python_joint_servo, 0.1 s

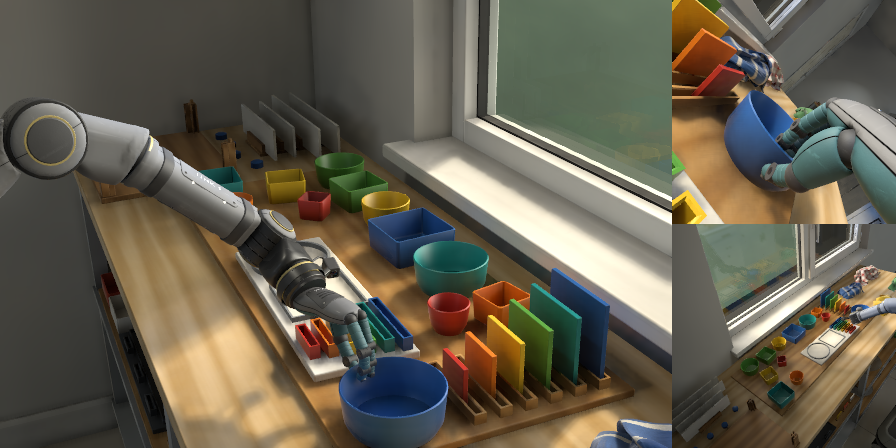R joints -18 61 -11 72 -66 62 126, 621 -68 55, 16 -43 -89, 30 -84 46, 9, tips 13 28 105, 18 48 106, 4 50 106. Torso joints 537. Base. Camera 345 -961 651, 25 88 -39, 96 -29 -4
arm.servo_j([-0.319, 1.068, -0.194, 1.251, -1.159, 1.077, 2.192])
arm.gripper.move(0.009)
arm.move_thumb(0.013, 0.028, 0.105)
arm.move_index(0.018, 0.048, 0.106)
arm.move_middle(0.004, 0.050, 0.106)
torso.move(0.537)
base.move(0.000, 0.000, 0.000)

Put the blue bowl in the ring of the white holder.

arm.gripper.move(0.000)
arm.move_thumb(0.013, 0.033, 0.105)
arm.move_index(0.018, 0.043, 0.106)
arm.move_middle(0.004, 0.044, 0.106)
